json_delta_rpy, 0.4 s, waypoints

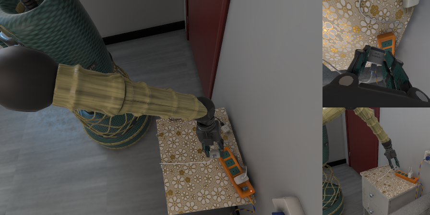R 823 32 106, 41 -16 -90, 81 52 27, 41. Camera 855 -186 891, -38 28 -88, 79 60 -14

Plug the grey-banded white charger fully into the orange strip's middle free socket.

{"arm": {"position": {"x": 31.1, "y": 6.8, "z": 8.4}, "rotation": {"roll": -13.9, "pitch": -1.9, "yaw": 11.4}, "grip": 0.28}}
